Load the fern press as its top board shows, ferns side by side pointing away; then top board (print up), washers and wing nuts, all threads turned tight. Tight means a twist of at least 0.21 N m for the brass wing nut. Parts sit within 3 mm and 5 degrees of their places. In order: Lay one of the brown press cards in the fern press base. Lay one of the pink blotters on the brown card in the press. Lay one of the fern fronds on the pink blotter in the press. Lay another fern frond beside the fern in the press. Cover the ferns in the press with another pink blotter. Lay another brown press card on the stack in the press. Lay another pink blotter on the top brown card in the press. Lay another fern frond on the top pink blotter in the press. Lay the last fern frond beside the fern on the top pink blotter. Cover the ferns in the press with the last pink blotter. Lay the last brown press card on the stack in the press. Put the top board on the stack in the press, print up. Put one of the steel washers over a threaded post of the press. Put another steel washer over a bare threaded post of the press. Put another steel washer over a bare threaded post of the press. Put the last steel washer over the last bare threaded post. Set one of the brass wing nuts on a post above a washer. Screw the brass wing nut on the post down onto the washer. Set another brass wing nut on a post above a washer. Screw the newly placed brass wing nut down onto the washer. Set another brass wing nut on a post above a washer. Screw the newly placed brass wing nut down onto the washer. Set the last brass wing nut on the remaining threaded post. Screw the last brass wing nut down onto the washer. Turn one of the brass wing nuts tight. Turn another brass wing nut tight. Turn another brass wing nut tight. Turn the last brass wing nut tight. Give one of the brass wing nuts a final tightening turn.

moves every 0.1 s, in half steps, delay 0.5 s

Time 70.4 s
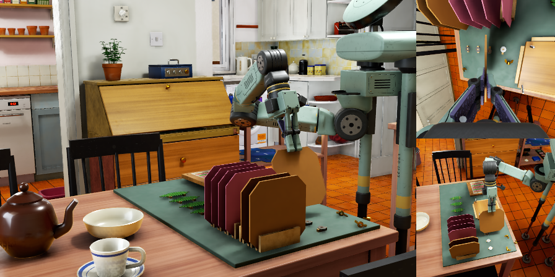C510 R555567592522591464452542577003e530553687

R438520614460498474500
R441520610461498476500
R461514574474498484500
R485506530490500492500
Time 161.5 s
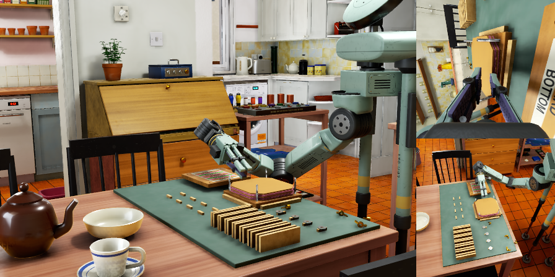C510 R526596645548542423478591536016e568618723

R472508613492524499504e544504528
R472510610490522497500e538504522
R472508613490522497504e532498521
R472508610489520495500e523494518
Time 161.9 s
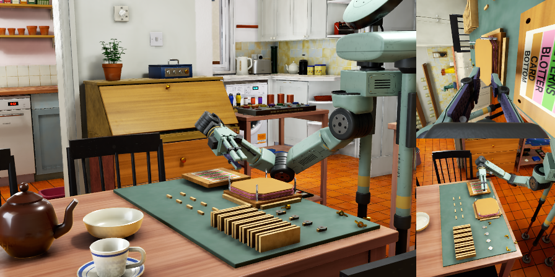C510 R522591659541540418481592536023e570614730

R473508614488522496504e518488519
R473508612488520496500
R474508606488520496500
R484506565
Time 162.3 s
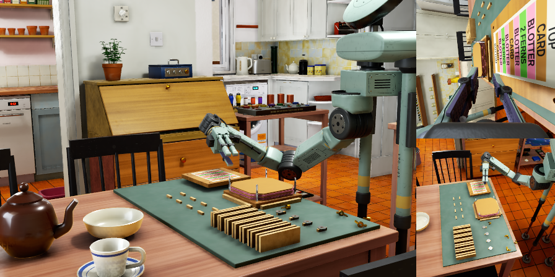C510 R516593682527534410489594532030e579613737

R493502525
R497500500502500499500
hold
R500504497
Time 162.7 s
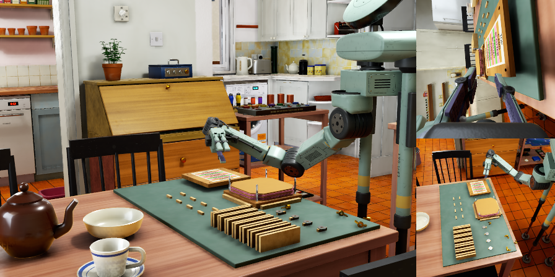C510 R511594705514525404496597524036e584611741

R500516497496502501500
R502530496492502499500
R503540498489504498500
R503538498490504500500
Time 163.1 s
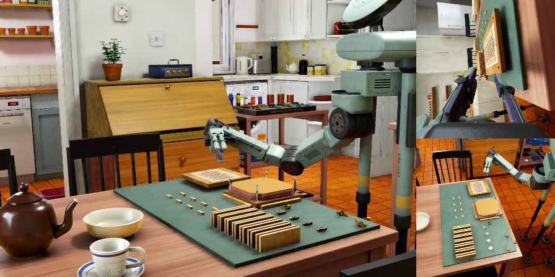C510 R509595711511523403497597523036e583610742

R503528493493502500500
R500520490
R501512487
R500508490500500500500
